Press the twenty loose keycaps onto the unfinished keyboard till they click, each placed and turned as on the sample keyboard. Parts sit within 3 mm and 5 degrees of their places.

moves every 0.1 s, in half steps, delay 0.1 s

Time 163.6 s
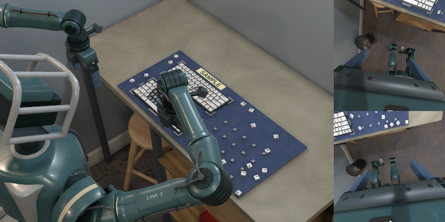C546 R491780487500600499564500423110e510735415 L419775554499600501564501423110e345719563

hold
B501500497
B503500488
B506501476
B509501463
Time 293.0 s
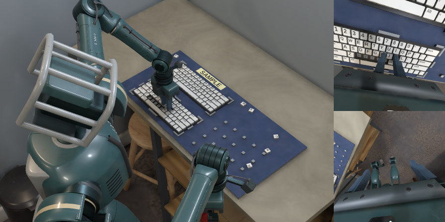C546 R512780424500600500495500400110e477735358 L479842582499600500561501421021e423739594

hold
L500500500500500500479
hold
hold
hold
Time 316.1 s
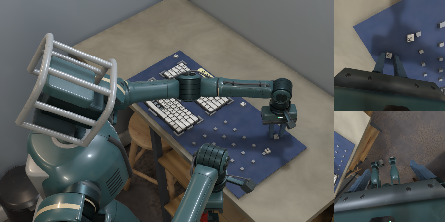C546 R512780424500600500495500400110e477735358 L574843539499600501400499497024e500790550

hold
L501500498500500500489
hold
hold
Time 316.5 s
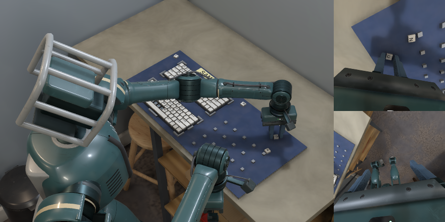C546 R512780424500600500495500400110e477735358 L574844539499600501400499497015e500790550

L499500502501500498496
hold
hold
hold
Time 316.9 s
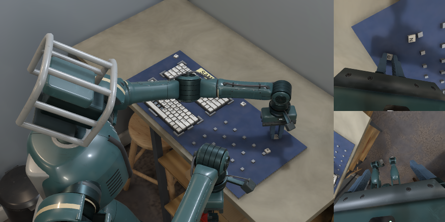C546 R512780424500600500495500400110e477735358 L574844539499600502400500498015e500790550

L500484500
L496472502499496502500
L473470514497482500500
L443480530500466500500
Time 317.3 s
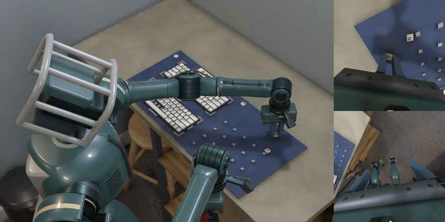C546 R512780424500600500495500400110e477735358 L572840540499600501400499492015e499790554

L407486547500448500500e427526601
L384486556499434502500e407520610
L372486562499428502500
L369488562500426503500
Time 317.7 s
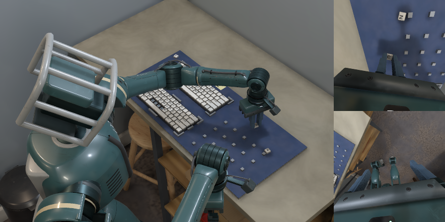C546 R512779424500600500495500400110e477735358 L550837551500600501413501451015e480794575

L369492562499426504500
L370496563497424503500
L370498563499424502500
L372500562499426502500
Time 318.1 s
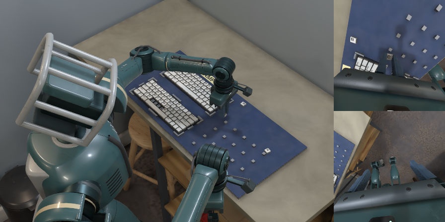C546 R512780424500600500495500400110e477735358 L524836564500600501450501413015e455787593

L376500557500430503500
L381502554500432503500e405312519
L380506555499430502500e417318490
L376508563498426499500e421344470
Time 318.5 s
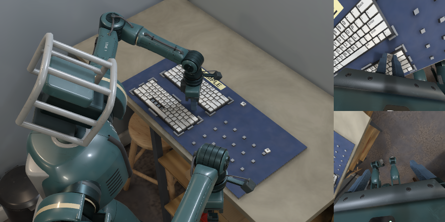C546 R512780424500600500495500400110e477735358 L498836576499600501497501400015e434752598

L372512565500424500500
L373514563500426500500
L392514553500438500500
L415512541500452500500
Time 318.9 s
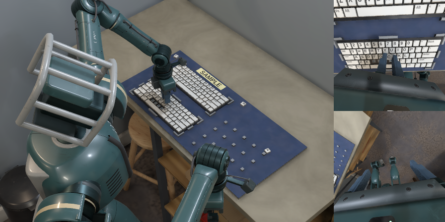C546 R512780424500600500495500400110e477735358 L473839588500600501547501412015e421730590

L445508527500468500500
L469506515500482500500
hold
L496502502502498501500
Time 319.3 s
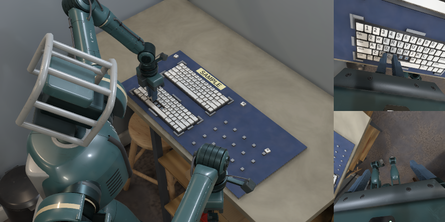C546 R512780424500600500495500400110e477735358 L465840592500600500561500420015e418727587

hold
L500500500
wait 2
L500506500
L500512500
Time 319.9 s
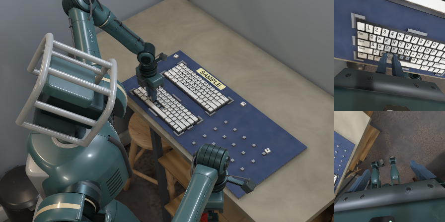C546 R512780424500600500495500400110e477735358 L465840592499600501561501421015e418727588

L500512500
L501506498499500502510
L500502500500500500506
L500500500
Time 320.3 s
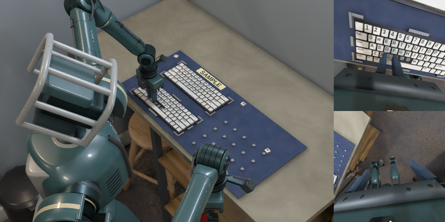C546 R512780424500600500495500400110e477735358 L465842592499600501561501421021e419728588

L500500500500500500500
L500498500
L500496500
L500494500
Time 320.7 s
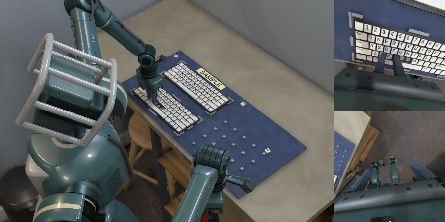C546 R512780424500600500495500400110e477735358 L465842592499600501561501421021e419728588

hold
hold
hold
L500500500500500500479
hold
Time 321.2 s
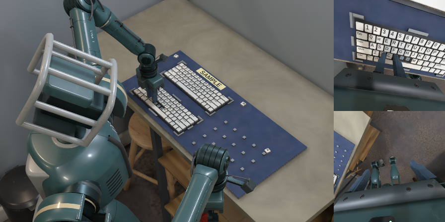C546 R512780424500600500495500400110e477735358 L465841592499600501561501421021e419728588

hold
hold
hold
hold
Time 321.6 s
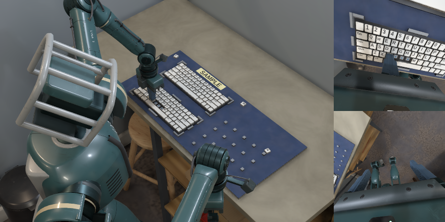C546 R512780424500600500495500400110e477735358 L465841592499600501561501421000e419728588

L500502500
L500508500
L500516500
L500520500
L500522500
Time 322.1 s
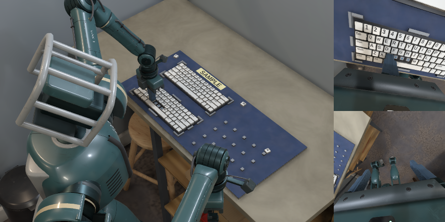C546 R512779424500600500495500400110e477735358 L465842592499600501561501421000e420729589

hold
hold
L500500500
L502482504497502500524
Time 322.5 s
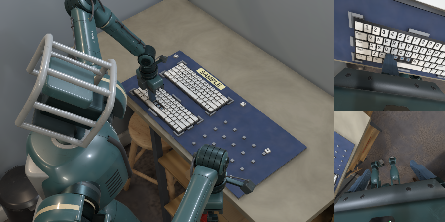C546 R512780424500600500495500400110e477735358 L465843592499600501561501421000e420728588

L511472527500516500500
L520472554501532498500
L531480584500552500500
L538484603499564502500
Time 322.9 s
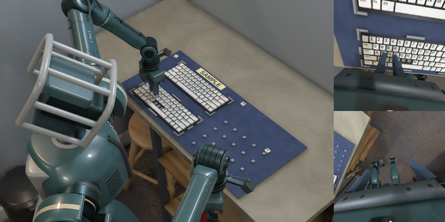C546 R512779424500600500495500400110e477735358 L469838602499600501542501409024e417730589

L542486614500570500500
L544492616500572500500
L544500616502574501500
L544506616503574500500
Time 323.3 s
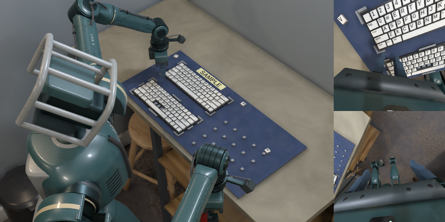C546 R512779424500600500495500400110e477735358 L478836626499600499493499400024e421743595

L541512616503572500500
L539516612503568500500
L533520594502558501500
L526520574502546501500
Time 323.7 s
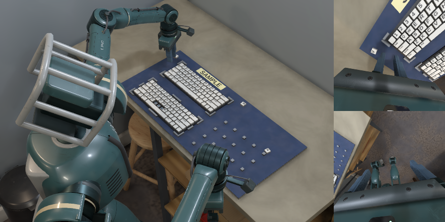C546 R512780424500600500495500400110e477735358 L486838648499600499448499415024e434761599

L517516548503530500500
L508510528503516500500
L502504513
hold
